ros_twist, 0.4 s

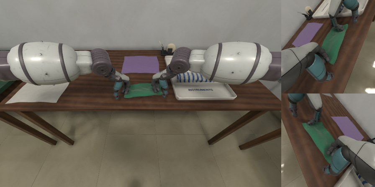R 677 -119 829, -20 -13 -97, 81 53 -24, 50, tips 21 23 153, 30 92 155, 6 93 154. L 662 118 830, -20 13 -97, -81 53 24, 50, tips 21 -23 153, 30 -93 154, 6 -93 155. Base. Head 0 49. Camera 232 0 1321, 66 0 -75, 0 -100 0

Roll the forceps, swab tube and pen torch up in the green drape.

right_twist: {linear: {x: 0.018, y: 0.000, z: -0.003}, angular: {x: 0.00, y: 0.00, z: 0.00}}
right_gripper: {position: 0.050}
right_thumb: {thumb_x: 0.000, thumb_y: 0.000, thumb_z: 0.000}
right_index: {index_x: 0.000, index_y: 0.003, index_z: -0.001}
right_middle: {middle_x: 0.000, middle_y: 0.000, middle_z: 0.000}
left_twist: {linear: {x: 0.024, y: 0.000, z: -0.003}, angular: {x: 0.00, y: 0.00, z: 0.00}}
left_gripper: {position: 0.050}
left_thumb: {thumb_x: 0.000, thumb_y: 0.000, thumb_z: 0.000}
left_index: {index_x: 0.000, index_y: 0.000, index_z: 0.000}
left_middle: {middle_x: 0.000, middle_y: 0.000, middle_z: 0.000}
cmd_vel: {linear: {x: 0.000, y: 0.000}, angular: {z: 0.000}}
head: {pan: 0.00, tilt: 0.00}
